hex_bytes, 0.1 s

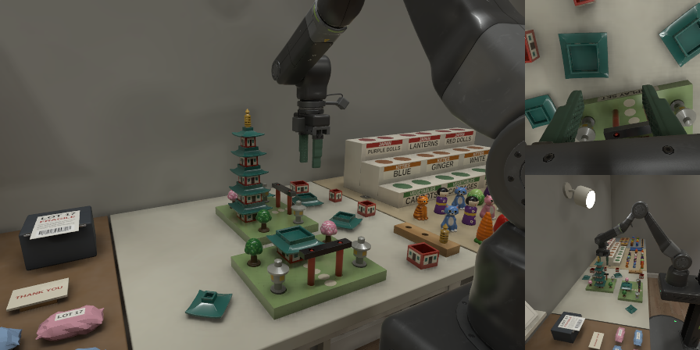R 120 198 859, 0 100 -1, 35 -1 -94, 58. Base. Camera 333, 0 26 96, 100 2 0

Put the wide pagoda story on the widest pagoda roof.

85E6E785F80080080078A800800800
